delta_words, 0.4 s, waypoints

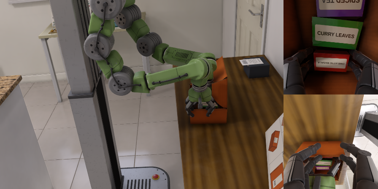R 175 765 1176, 4 95 29, -99 0 11, 49, tips 18 -33 147, 18 33 147, -18 33 146, -18 -32 146. L 219 829 1261, 0 100 1, 99 0 -16, 95, tips 19 56 147, 18 -55 147, -18 -56 146, -18 56 147. Base. Camera 849, -5 49 87, 99 11 0

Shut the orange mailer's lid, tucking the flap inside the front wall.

R left 2 down 10 away 1 tipnear 1 open 1t500501500i500500500m500499501r500504500 L up 22 tipaway 0 open 1t500500500i500499500m500499500r500500500 B500500500
